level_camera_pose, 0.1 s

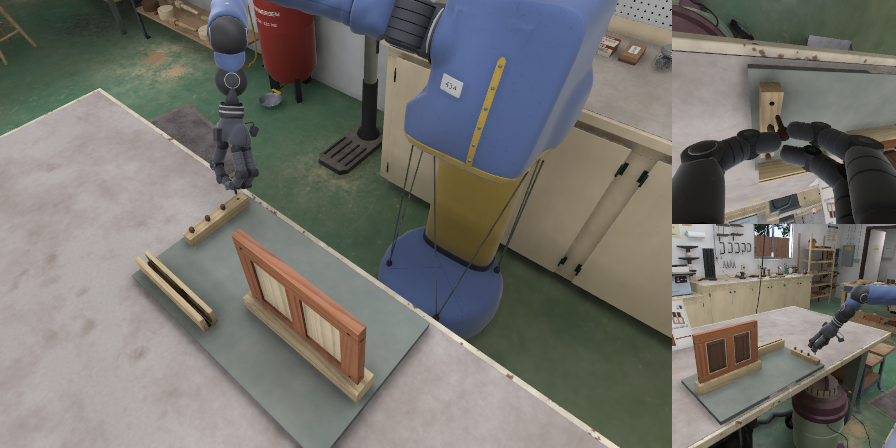R -292 787 785, -10 84 -53, 78 -27 -57, 2, tips 0 -15 158, 15 12 161, -15 7 159. Base. Camera 890, -2 77 64, 100 3 0
R427697446490584447578473443002t500500500i500500500m500500500 B500500500

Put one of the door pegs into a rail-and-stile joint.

R430694441486583446590487457000t500503498i500496498m500501500
